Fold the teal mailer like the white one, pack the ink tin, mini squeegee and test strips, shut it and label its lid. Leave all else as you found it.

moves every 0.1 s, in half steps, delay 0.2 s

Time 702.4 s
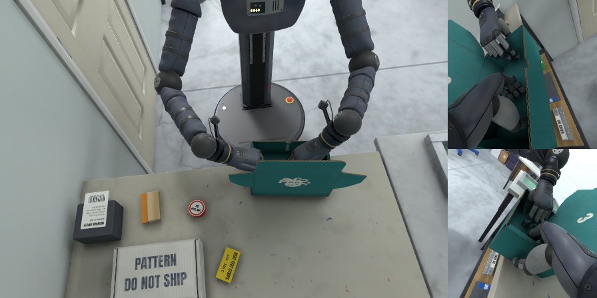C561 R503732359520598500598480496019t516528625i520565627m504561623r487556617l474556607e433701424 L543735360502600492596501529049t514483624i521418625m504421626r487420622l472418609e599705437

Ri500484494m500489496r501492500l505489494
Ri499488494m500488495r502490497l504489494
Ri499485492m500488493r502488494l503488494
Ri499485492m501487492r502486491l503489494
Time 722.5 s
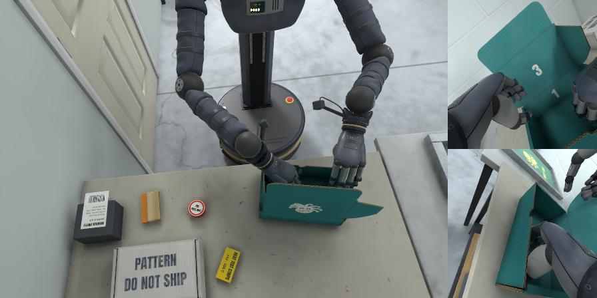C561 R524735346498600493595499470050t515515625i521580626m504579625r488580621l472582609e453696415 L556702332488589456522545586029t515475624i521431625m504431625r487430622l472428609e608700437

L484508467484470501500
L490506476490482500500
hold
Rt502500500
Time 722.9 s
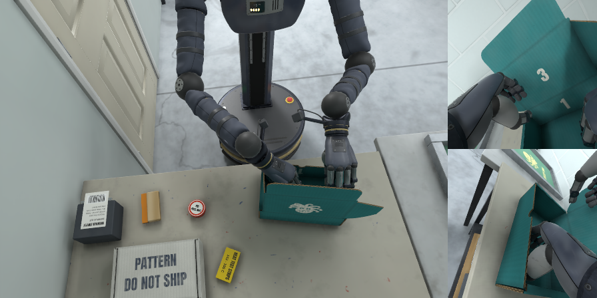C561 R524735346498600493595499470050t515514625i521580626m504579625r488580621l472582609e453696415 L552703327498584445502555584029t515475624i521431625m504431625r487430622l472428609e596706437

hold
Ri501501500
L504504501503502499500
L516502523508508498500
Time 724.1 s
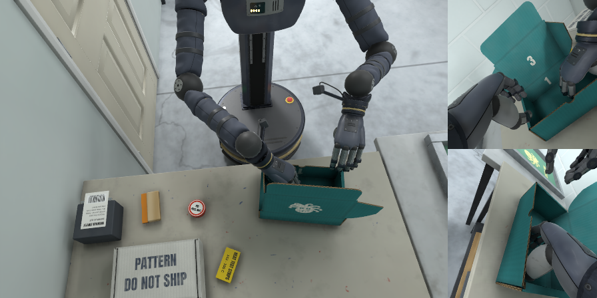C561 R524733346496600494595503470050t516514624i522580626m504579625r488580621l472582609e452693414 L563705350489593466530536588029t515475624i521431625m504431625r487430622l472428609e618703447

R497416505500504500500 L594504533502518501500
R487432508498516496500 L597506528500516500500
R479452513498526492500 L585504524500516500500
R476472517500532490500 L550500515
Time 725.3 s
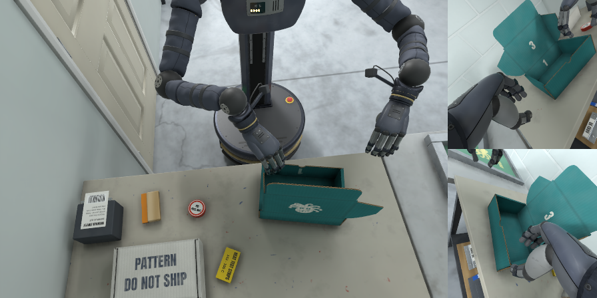C561 R513708355507599490566488426050t515515624i521580625m504579625r488580621l472582609e435696420 L589705360483594470545534582029t515475624i521431625m504431625r487430622l472428609e637694463

R495498504
hold
hold
hold
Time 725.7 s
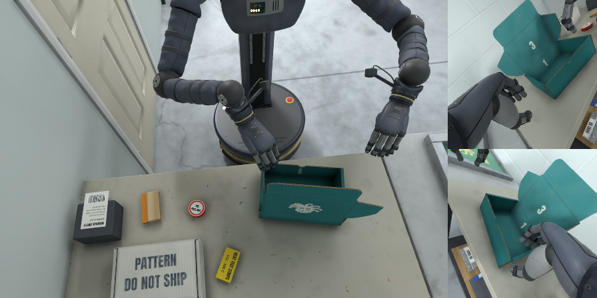C561 R512707356509599488559486421050t515515624i521580625m504579625r488580621l472582609e433698422 L589705360483594470545534582029t515475624i521431625m504431625r487430622l472428609e637694463

R500500500500500500500
R501500503
R501498506
R503498507
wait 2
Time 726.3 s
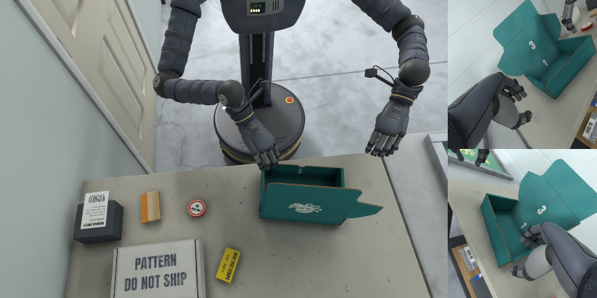C561 R512707357508599488559486421050t515515624i521580625m504579625r488580621l472582609e433698422 L589705360483594470545534582029t515475624i521431625m504431625r487430622l472428609e637694463

hold
R514504483501486506500
R530508467503474509500
R537508460504468512500
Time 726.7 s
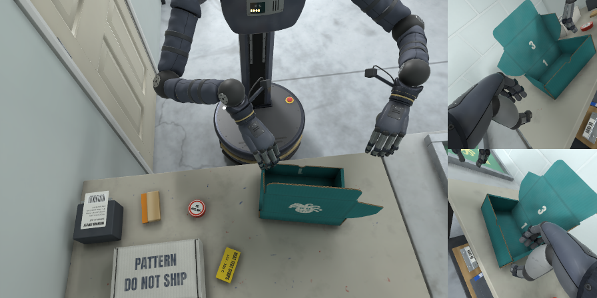C561 R513708356507599489562487423050t515514624i521580625m504579625r488580621l472582609e434697421 L588705360483594470545534582029t515475624i521431625m504431625r487430622l472428609e637694463

R537510460504466512500
R537510460504466512500
R536512462504468512500
R536522462502468511500
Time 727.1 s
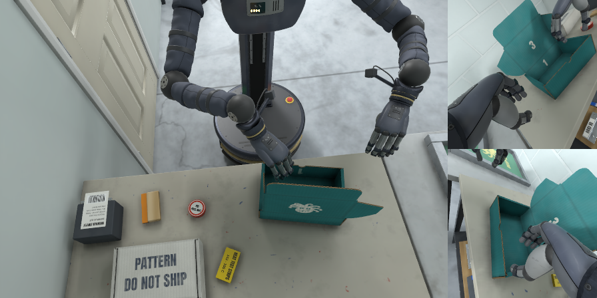C561 R521710347500600494580496440050t515514624i521580625m504579625r488580621l472582609e445690413 L589705360483594470545534582029t515475624i521431625m504431625r487430622l472428609e637694463

R534538465502470511500
R522564479502482508500
R508584491501492503500 L499500497502502501500
R498590499 L496496481508512498500
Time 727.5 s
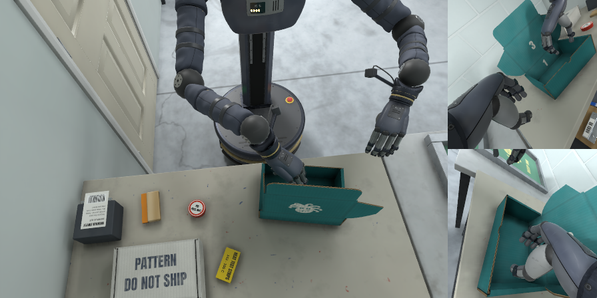C561 R527716341494600495590503457050t515515624i521580625m504579625r488580621l472582609e455685410 L589706360483594470545534582029t515475624i521431625m504431625r487430622l472428609e637694463

R498582499 L492492463515524496500
R498564499 L490488454519530496500
R498544499 L490488454519532496500
R499522502 L490486454519532496500
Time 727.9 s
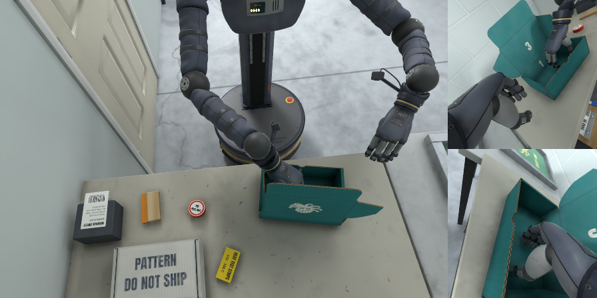C561 R527735340494600495591504458049t515514624i521579625m504579625r488580621l472582609e459691413 L587704354482597482557526578029t515475624i521431625m504431625r487430622l472428609e632691451

R493522503 L491488457517530497500
R484520506502494504500 L493494471511518498500
R472520512502486504500i501503501 L499502487
R465520520502482504500
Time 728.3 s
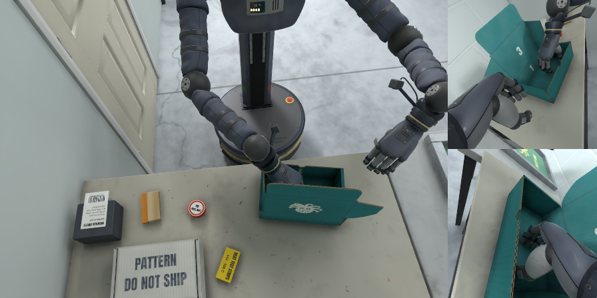C561 R527735341496600494592501460050t515514624i520580625m504579625r488580621l472582609e458692413 L585702346481598497573516567029t515475624i521431625m504431625r487430622l472428609e622683436

R465520522504482505500i501495501
R464520521503482507500i502491501
R463520518503482507500i502489500
R472526512t500498500i502488500
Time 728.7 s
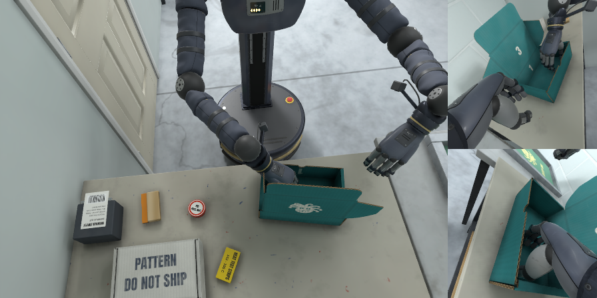C561 R522735344497600492596500471053t515515624i520587626m504579625r488580621l472582609e453694414 L586702346481598497572516567029t515475624i521431625m504431625r487430622l472428609e622683436

R484530506505494506500i502488500
R489532505i501489500
Ri501489500
hold
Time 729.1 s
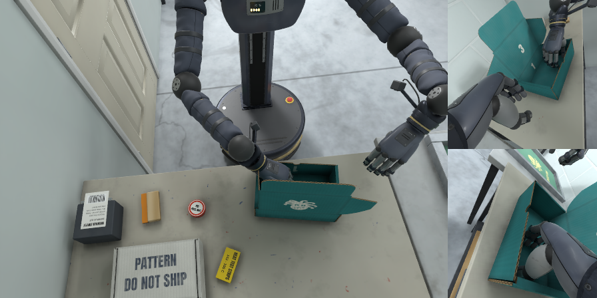C561 R520735345499600492597500477052t515514624i521582625m504579625r488580621l472582609e451694415 L586702347482598497572516567029t515475624i521431625m504431625r487430622l472428609e622683436

Ri501490500
hold
R488532504503500509500i501489499
Rt500501500 L499502494
L498502492
Ri501489500
Rt501502500i501488500
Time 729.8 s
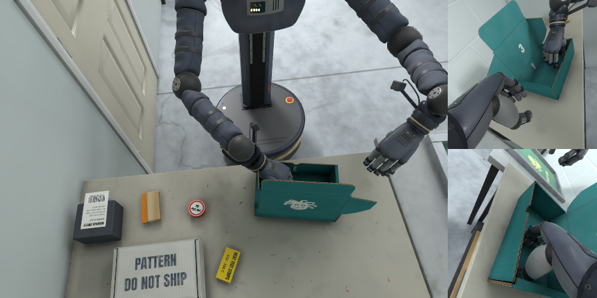C561 R520735345499600492597500477052t515513624i521581625m504579625r488580621l472582609e451695415 L586702346481598497572516567029t515475624i521431625m504431625r487430622l472428609e622682436

hold
hold
Ri501488499
R485532507i501487499 B502500500
R487532513 B505500500
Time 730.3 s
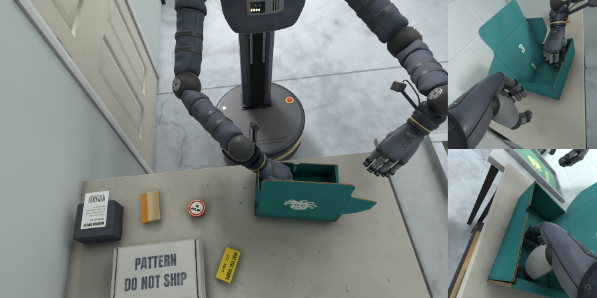C561 R520735345499600492597499477051t515514624i521580626m504579625r488580621l472582609e451695415 L586702346481598497572516567029t515475624i521431625m504431625r487430622l472428609e622682436

R485532519 B508500500
R484532523 B510500500
R485532529t500501500e479510510 B511500500
R484532530i500487499 B513500499
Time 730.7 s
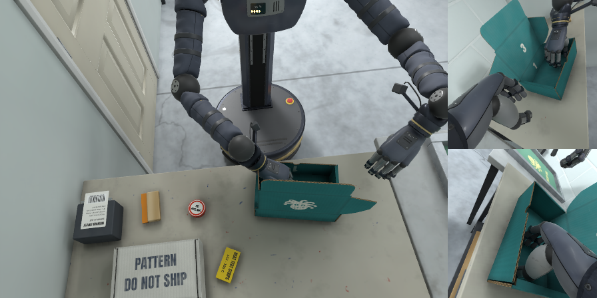C561 R520735345499600492597499477050t515514624i521580626m504579625r488580621l472582609e450696414 L586702344481598497572516567029t515475624i521431625m504431625r487430622l472428609e622682434

R485532533 B514500499
R485532536 B515500500
R484532535 B515500500
R484532535i501486498 B515500500
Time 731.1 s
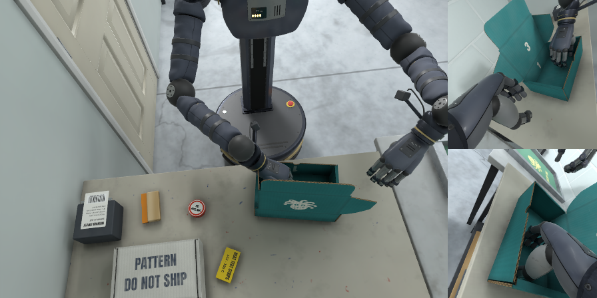C561 R520735345499600492597499476050t515514624i521580626m504579625r488580621l472582609e445698410 L587702337481598497572516567029t515475624i521431625m504431625r487430622l472428609e623682427

R485532533 B515500500
R484532530 B513500500
R485530526 B511500500
R485530521 B509500500
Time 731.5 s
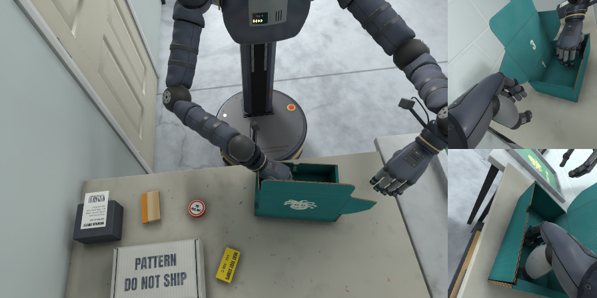C561 R520735345498600492597500477048t515515624i521577625m504579625r488580621l472582609e442700406 L587702331481598497572516567029t515475624i521431625m504431625r487430622l472428609e623682421

R486530517i500491500 B507500500
Ri500493500
R487530505t500499500i500494500
Ri500496500
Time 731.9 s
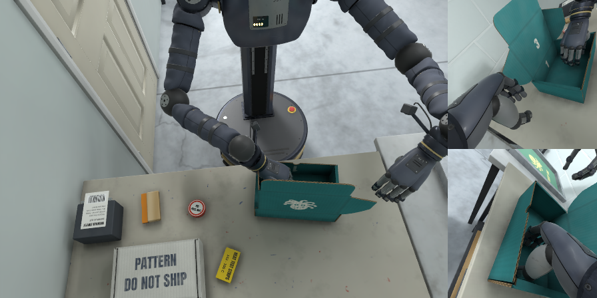C561 R520735345498600493597500477047t515515624i522574625m504579625r488580621l472582609e440701404 L587702328481598497572516567029t515475624i521431625m504431625r487430622l472428609e623682418

Ri500496501
Ri500497501
Rt501498500i500498501
hold
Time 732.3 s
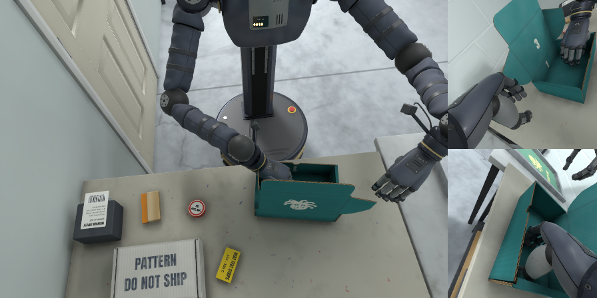C561 R520735346498600492597500477047t515515624i521575625m504579625r488580621l472582609e440701405 L587702328481598497572516567029t515475624i521431625m504431625r487430622l472428609e623682418

Ri501499501
Ri501500501
Ri501501501
Ri501502501
R499504497500500500500i501503501 L499502494
R501512498 L501502467499492504500
R500524500i501505500 L502502433498480511500
R498528503t499500500i500505500 L502500416495474514500
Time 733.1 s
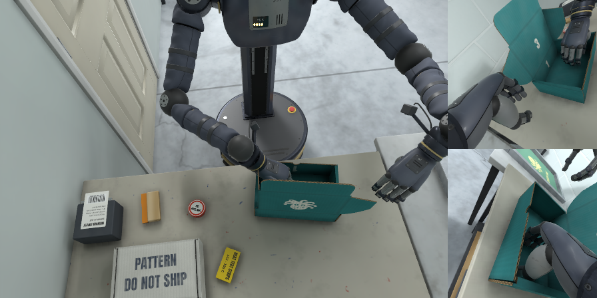C561 R520735345500600492597498477049t516513624i522575626m504579625r488580621l472582609e440702405 L587702326480598496571517569029t515475624i521431625m504431625r487430622l472428609e622682417

Ri500506500 L499502412495474514500
Rt500501501i500506501 L477504431498480511500
Ri500507501 L448504462498486506500
Ri501508501 L437504496
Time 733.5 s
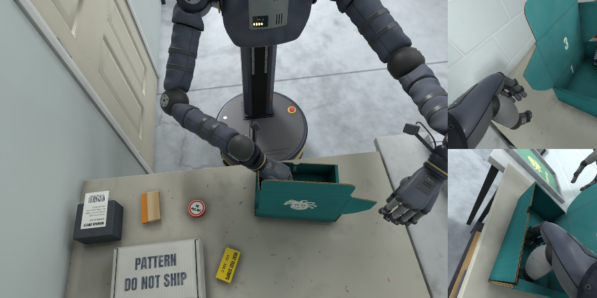C561 R520735345499600492597499477049t515513624i521575625m504579625r488580621l472582609e440701405 L585702310472596490556525579029t515475624i521431625m504431625r487430622l472428609e613678408

Ri501509501 L445502520
L470504540
Ri501509500 L494504554
Ri501510500 L497504558e546528546
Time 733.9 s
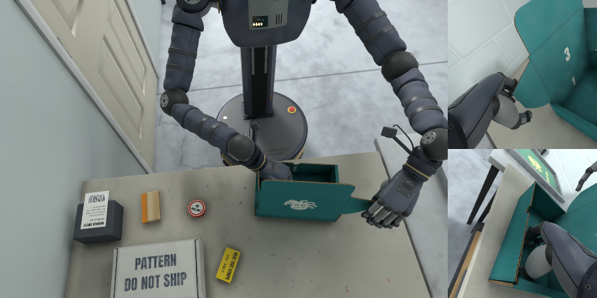C561 R520735345499600492597499477048t515514624i521576625m504579625r488580621l472582609e440701405 L574701312472595488554526580029t515475624i521431625m504431625r487430622l472428609e612682410

R499528502 L483504556e539522542
Ri500508500 L464504546500500500500
Ri500507501 L445504530497500498500
Ri499505501 L434506511487498498500i501503500
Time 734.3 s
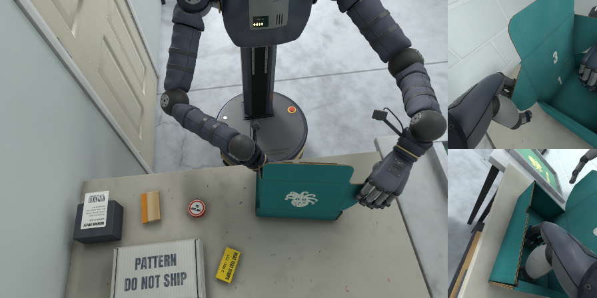C561 R521735346499600492597500477052t514513625i522582625m504579625r488580621l472582609e440701405 L572701326472595487553526581030t515475624i520429625m504431625r487430622l472428609e622689420

L431510494477496499500i502503500
Rt501502500i499500500 L444512486475488497500i502504500
Ri499499500 L450512485478480497500
Rt502504500 L449518487482472495500i500502500
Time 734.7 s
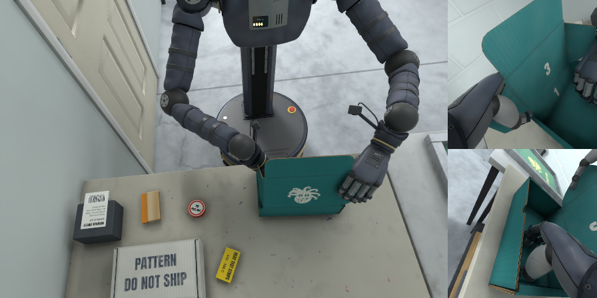C561 R521735346500600491597498477054t514512625i521584626m504579625r488580621l472582609e440702405 L562701326473593475549536579029t515475624i521431626m504431625r487430622l472428609e621693422

R491530499t503506500i501503501 L450520485486468493500i500501500
Rt503508500 L451522486488468492500
Rt503510500 L452524484488466489500i500499499
Rt503510500i502510502 L451526479486466488500
